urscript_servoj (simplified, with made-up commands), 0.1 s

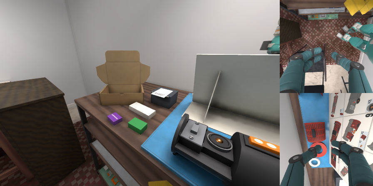R joints 80 83 -76 61 -78 87 44, 483 -560 985, -1 1 -100, -67 74 2, 26, tips 0 -22 145, 12 21 146, -12 21 146. L joints 74 81 -45 124 105 -100 98, 349 262 1054, -1 -2 -100, -82 -58 2, 25, tips 0 22 145, 12 -20 147, -12 -21 147. Torso joints 485. Base. Head -9 23. Camera 200 -15 1077, 91 -15 -39, -16 -99 0
right: servoj([1.3934, 1.4408, -1.3242, 1.0628, -1.3551, 1.5179, 0.7641])
right: rq_move(203)
right: set_thumb([0.000, -0.022, 0.145])
right: set_index([0.012, 0.021, 0.146])
right: set_middle([-0.012, 0.021, 0.146])
left: servoj([1.2900, 1.4101, -0.7872, 2.1723, 1.8279, -1.7400, 1.7167])
left: rq_move(204)
left: set_thumb([0.000, 0.022, 0.145])
left: set_index([0.012, -0.020, 0.147])
left: set_middle([-0.012, -0.021, 0.147])
set_torso([0.485])
set_base([0.000, 0.000, 0.0000])
set_head([-0.1636, 0.3984])

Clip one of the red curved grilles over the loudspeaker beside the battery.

right: servoj([1.3321, 1.3317, -1.3309, 0.8347, -1.3559, 1.4604, 0.6195])
left: set_index([0.012, -0.020, 0.146])
left: set_middle([-0.012, -0.021, 0.146])
set_base([0.000, 0.000, -0.0002])
